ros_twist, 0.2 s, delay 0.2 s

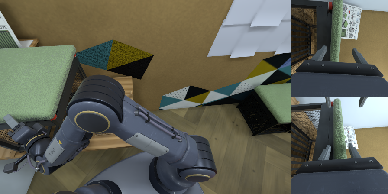R 412 334 427, 83 55 1, -3 1 100, 58. L 382 467 452, 100 -1 -6, 6 -2 100, 86. Base. Camera 39 -25 881, 53 -22 -82, -38 -92 0

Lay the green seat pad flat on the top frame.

right_twist: {linear: {x: -0.077, y: 0.021, z: 0.110}, angular: {x: 0.00, y: 0.00, z: 0.00}}
right_gripper: {position: 0.058}
left_twist: {linear: {x: 0.000, y: 0.000, z: 0.000}, angular: {x: 0.00, y: 0.00, z: 0.00}}
left_gripper: {position: 0.086}
cmd_vel: {linear: {x: 0.000, y: 0.000}, angular: {z: 0.00}}
